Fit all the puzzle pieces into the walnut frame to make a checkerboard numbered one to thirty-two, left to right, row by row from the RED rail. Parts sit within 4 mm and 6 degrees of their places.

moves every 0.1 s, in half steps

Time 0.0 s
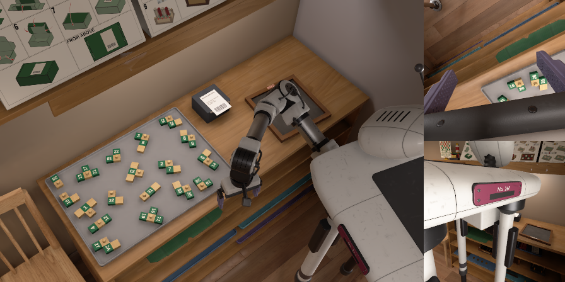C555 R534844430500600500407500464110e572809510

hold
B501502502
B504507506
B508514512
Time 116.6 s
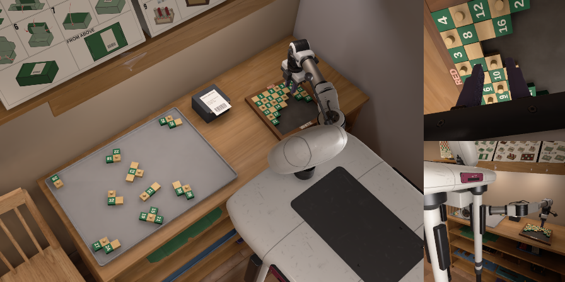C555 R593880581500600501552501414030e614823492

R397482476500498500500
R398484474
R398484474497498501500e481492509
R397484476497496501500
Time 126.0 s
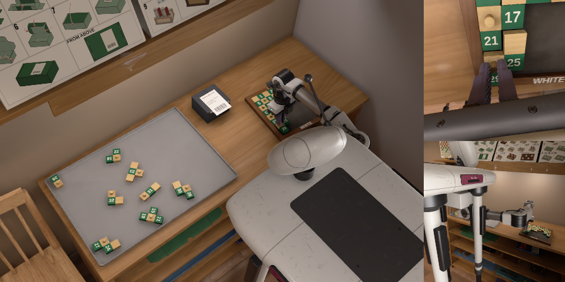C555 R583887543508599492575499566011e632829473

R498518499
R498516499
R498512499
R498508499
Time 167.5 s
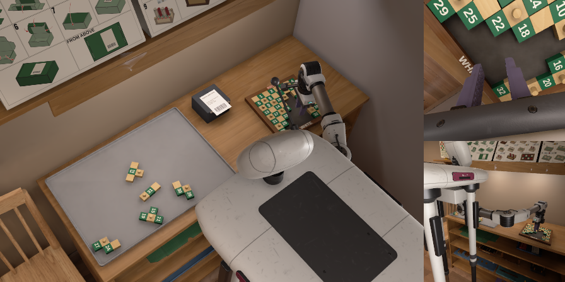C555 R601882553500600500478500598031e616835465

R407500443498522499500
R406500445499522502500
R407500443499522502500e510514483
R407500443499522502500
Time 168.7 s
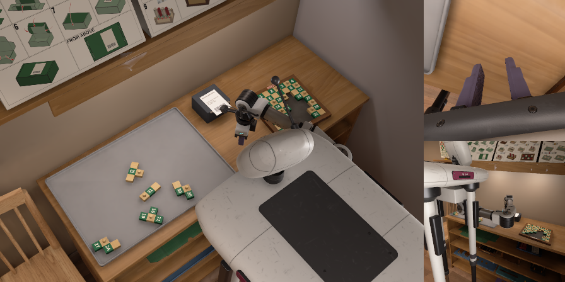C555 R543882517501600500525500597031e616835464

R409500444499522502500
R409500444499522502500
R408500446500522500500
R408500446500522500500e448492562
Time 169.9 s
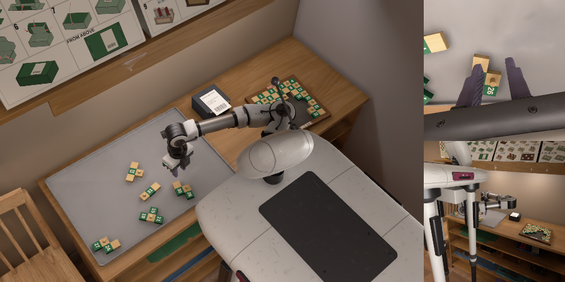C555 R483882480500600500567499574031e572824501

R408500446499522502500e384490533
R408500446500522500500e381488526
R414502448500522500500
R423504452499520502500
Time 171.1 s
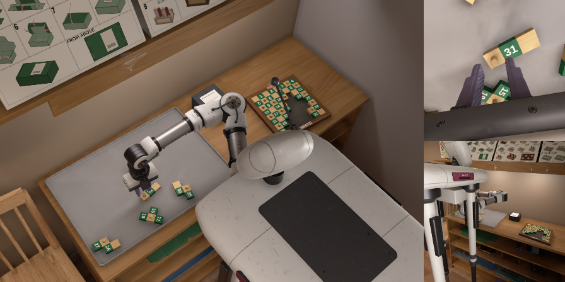C555 R452886460500600500586500551031e530821507

R500502500
R500514500
R501526498
R501528498
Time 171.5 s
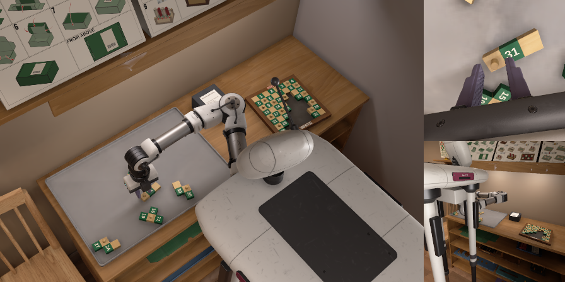C555 R452890460500600500586500551031e530823507

R500524500
R500514500
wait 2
R500500500500500500469
hold
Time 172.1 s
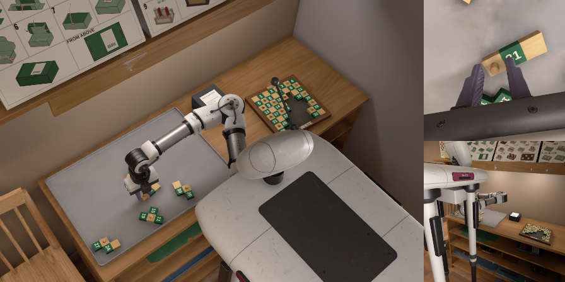C555 R452892460500600500586500551031e530824507

hold
hold
hold
hold
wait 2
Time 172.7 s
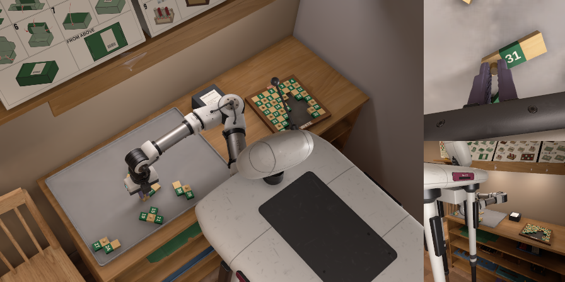C555 R452892460500600500586500551010e530824507

R500486500
R500470500
R502458501
R507456503
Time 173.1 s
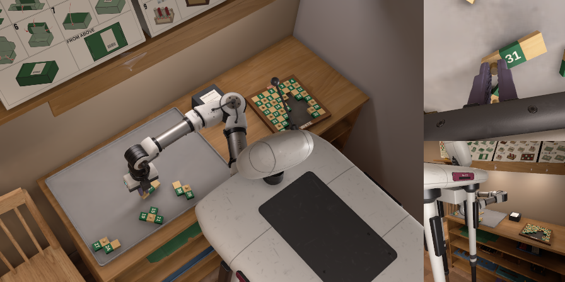C555 R452886460500600500586500552010e531821507

R523462512500502500500
R542472523e555494500
R563482535500504500500e577504499
R577490543
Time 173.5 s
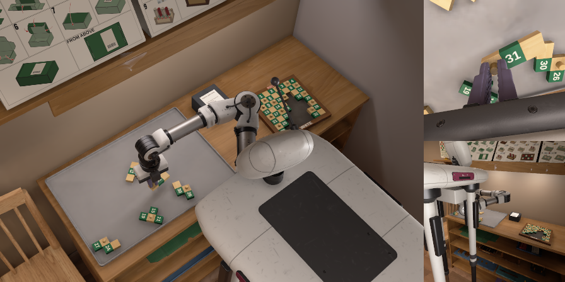C555 R463880466499600500587501549010e542820507

R586496547498504499500
R592500550499506497500
R593500553
R594500553501504498500
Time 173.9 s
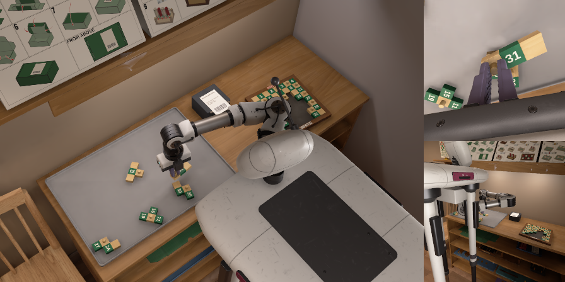C555 R483879477500600500588500547010e568821502

R594500553500504500500
R593500553500504500500e608522445
R593500553501504498500e601522440
R593500553501504498500e590518435
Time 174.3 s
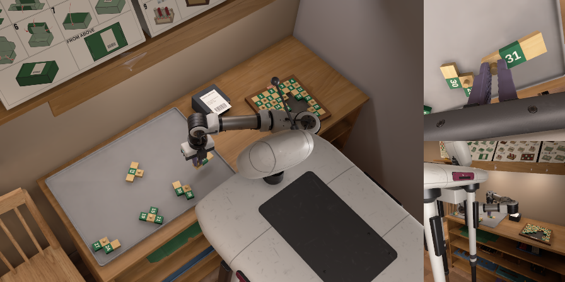C555 R500879488499600500590501544010e592826490

R593500553500506500500
R593500553
R593500553501504498500
R594500553501504498500
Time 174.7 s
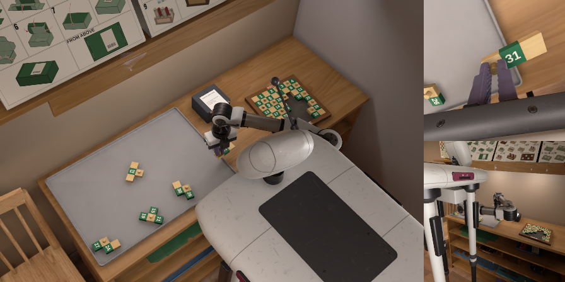C555 R523879501500600500591500541010e608829475

R593500553501504498500
R593500553500506500500
R593500553
R594500553501504498500e527514455
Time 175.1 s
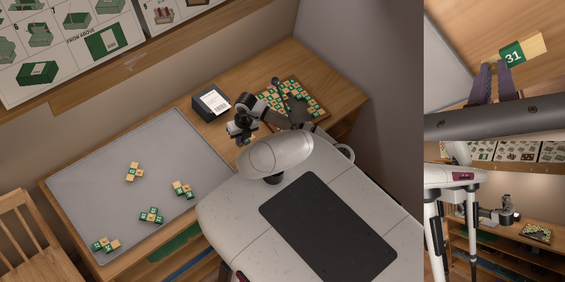C555 R541879511499600500592501538010e617832462

R594500553501504498500
R592500554501504498500
R592500554500506500500
R593500553
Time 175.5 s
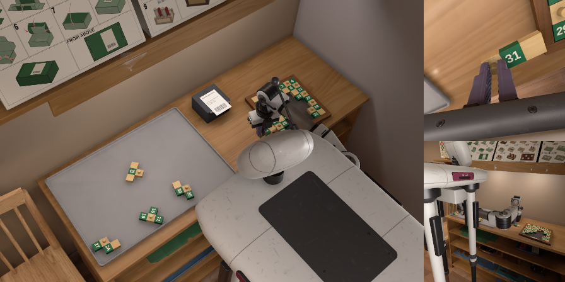C555 R561879523500600499594501535010e621833455

R594500553503504499500
R593500553503504499500
R592500554501504498500
R592500554501506498500
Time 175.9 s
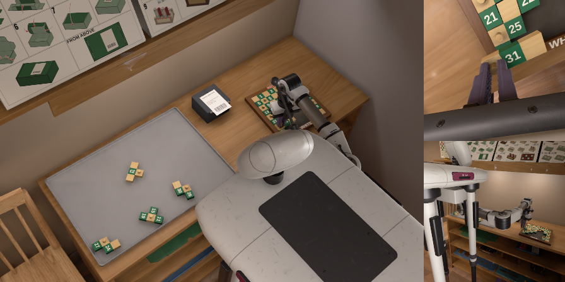C555 R582880535500600500595501532010e622833454

R587500550
R578502546503504499500
R563508539
R550512529500504500500
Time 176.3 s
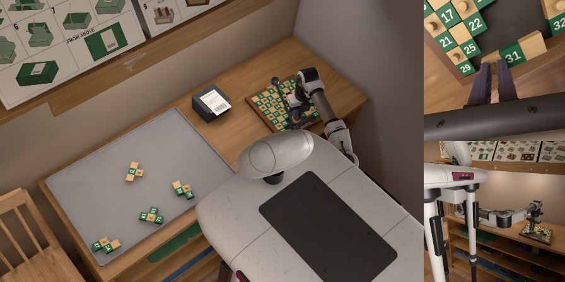C555 R600881546500600500596500529010e620833457

R533514519
R517512512
R506508505501500498500
hold
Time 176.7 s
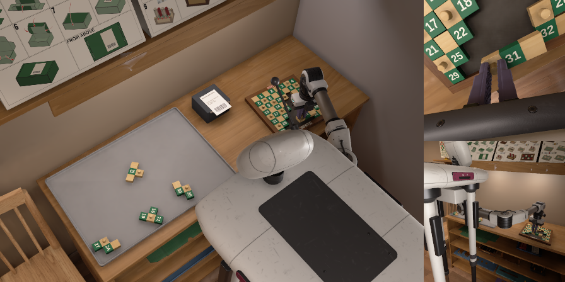C555 R604883548500600500596500528010e620834458

hold
hold
R500512500
R500524500
R500526500
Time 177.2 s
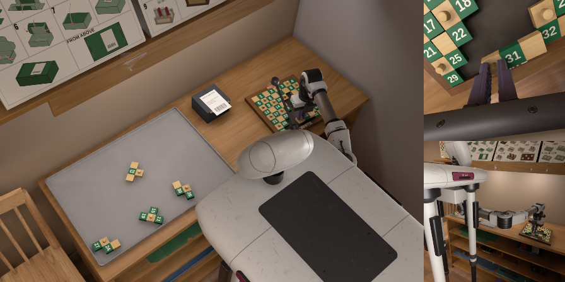C555 R604886548500600500596500528010e620835458

R501520498
R501518498
R503516499e503516497
R503516499
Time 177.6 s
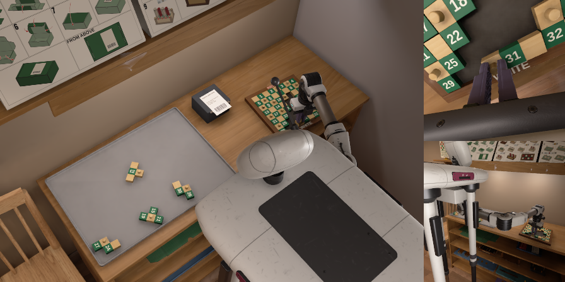C555 R604889548500600500596500528010e620838458

R503512499
R502506501
hold
hold
R500500500500500500520
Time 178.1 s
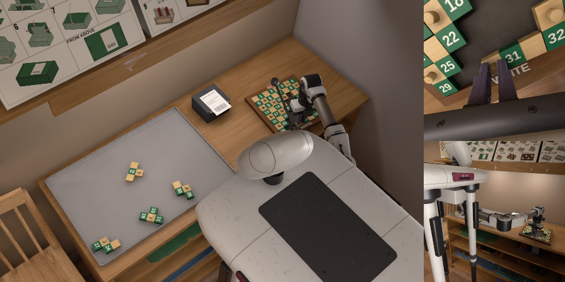C555 R605891548500600500596500528010e620839458

hold
hold
hold
hold
hold
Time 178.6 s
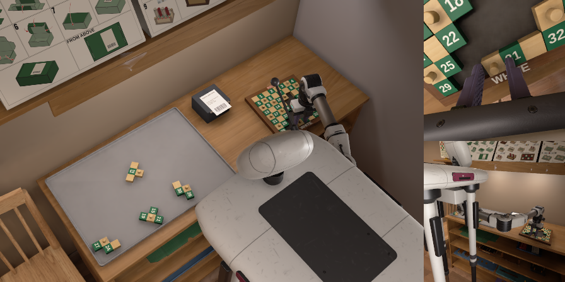C555 R605891548500600500596500528030e620839458

hold
hold
R498486499
R495472498
R483466490
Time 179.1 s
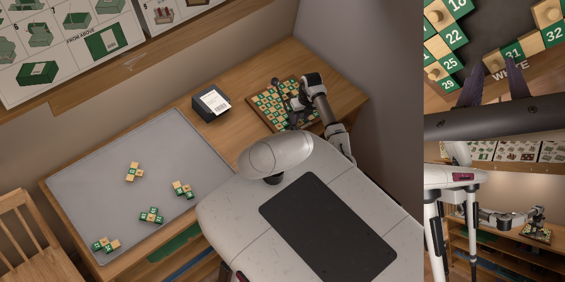C555 R604888547500600500596500528030e620837458

R466468478500498500500
R445472466500496500500
R427480456500496500500
R414490448499496502500
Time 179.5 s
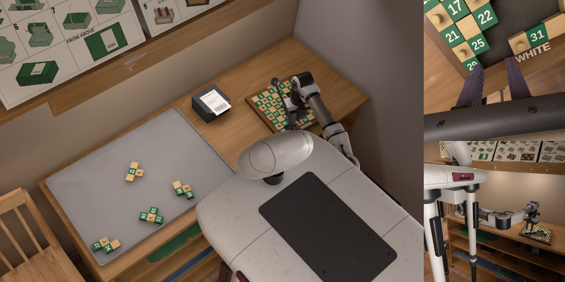C555 R593883540501600501595499530030e622835454

R406498445499496502500
R403500443
R403500443497496501500e498504504
R402500445e499508508
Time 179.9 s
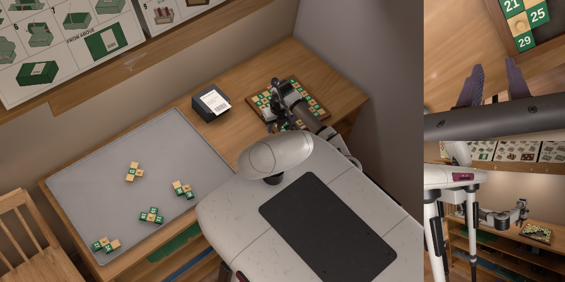C555 R573882528500600500595500532030e622835452

R402502445500496500500
R402502445500496500500
R403502443499496502500
R402498445499496502500
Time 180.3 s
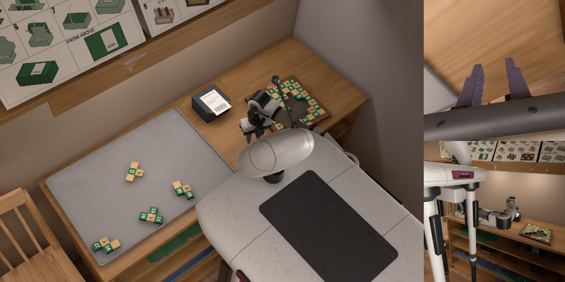C555 R551882516500600501594499535030e620834457

R404500446
R403500448497496501500
R401500447
R402500445500496500500
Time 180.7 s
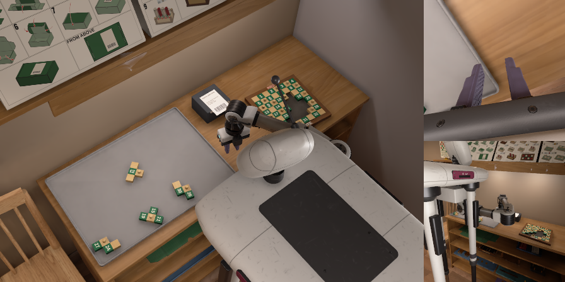C555 R530882504500600500593500537030e614832468

R404500446500496500500e447494570
R403500448499496502500
R403500448499496502500
R403498448500496500500
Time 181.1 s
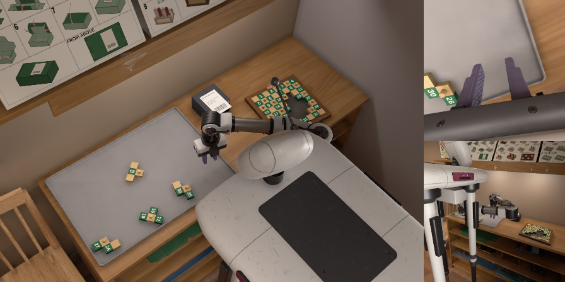C555 R512882493500600500592500540030e600829484

R404500446500496500500
R405502442499496502500
R410500436499496502500e395490558
R415500431500496500500e387490552
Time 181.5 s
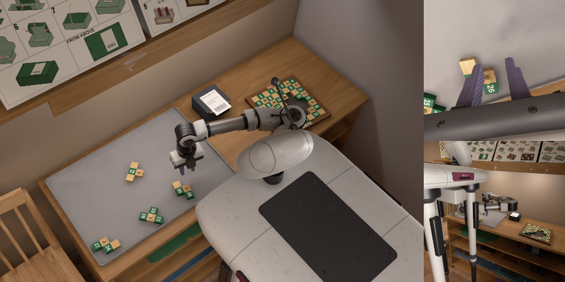C555 R489882479500600500590500543030e578825499

R416500427500496500500e384486544
R418500424499496502500e378486533
R420500425499496502500e376486523
R420500425500496500500e371486514
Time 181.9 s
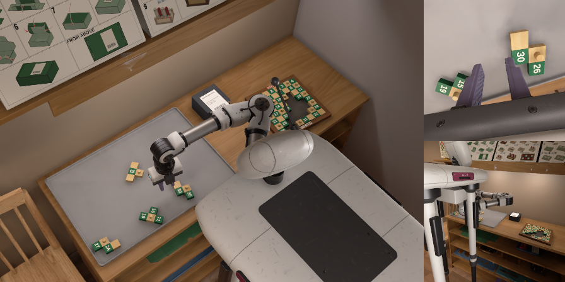C555 R471882462500600500589500546030e550822506

R420500425500496500500e369492505
R420500425499496502500
R420500425499496502500
R418500424
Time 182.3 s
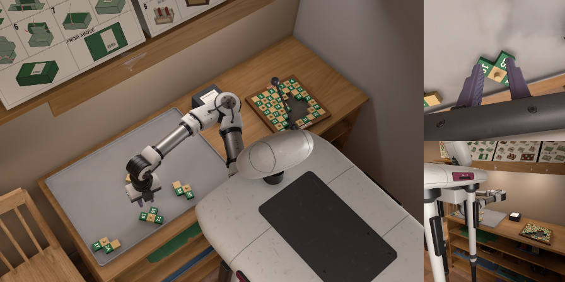C555 R456882447500600500588500548030e522820505

R418500424500496500500
R420500425
R419500426499496502500
R424500431499496502500
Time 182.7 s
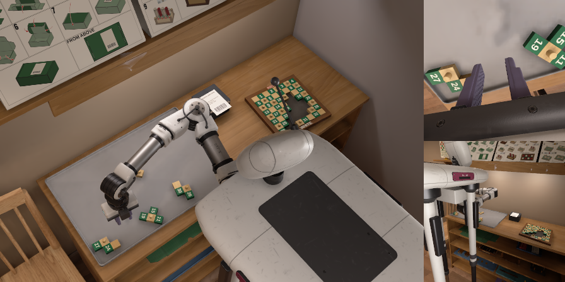C555 R438882430501600500587499550030e497819496

R430504436499496502500e417508450
R443508446e434514457
R457512459499498502500
R472514474
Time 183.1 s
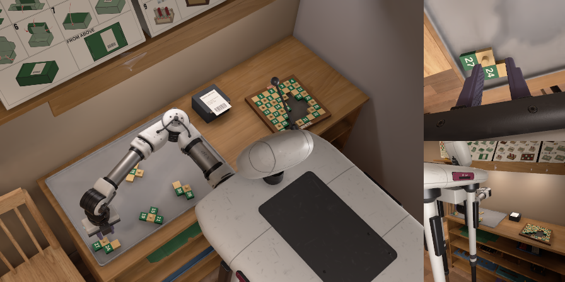C555 R423884416500600500585500552030e482821486

R484516486500498500500
R494510495
hold
hold
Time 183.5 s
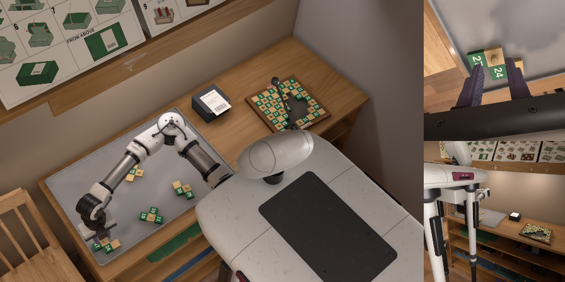C555 R421886414500600500585500553030e479822484

hold
hold
R499512502
R499526502
R500530500
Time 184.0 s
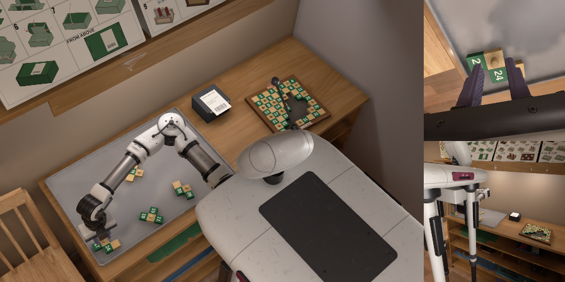C555 R421888414500600500585500553030e479823485

R500524500
R500514500
hold
hold
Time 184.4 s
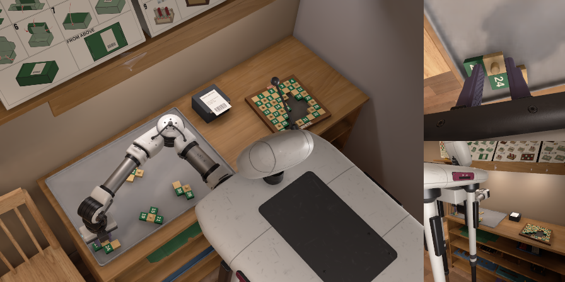C555 R421892414500600500585500553030e479825485

R500500500500500500470
hold
hold
hold
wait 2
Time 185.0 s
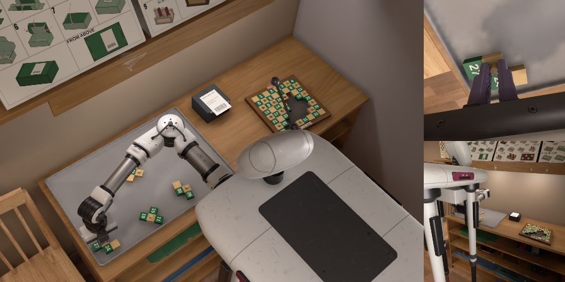C555 R421892414500600500585500553010e479825485

hold
hold
R500486500
R500470500
R501458503
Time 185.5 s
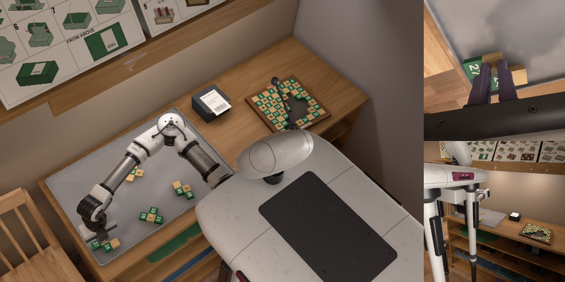C555 R421888414500600500585500553010e479823485

R506456507500498500500
R520462518500492500500
R537470534500488500500
R554482551500484500500
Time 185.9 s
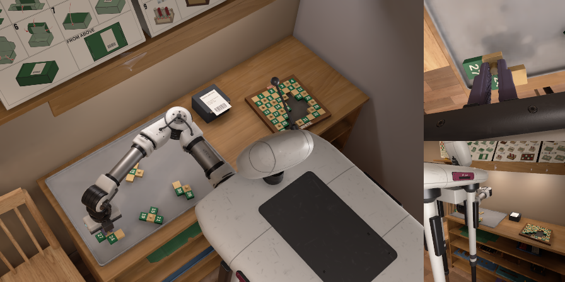C555 R426881418500600500582500557010e485819488

R566492563500482500500
R574496569500480500500e590510554
R579498573501480498500
R580500575501480498500
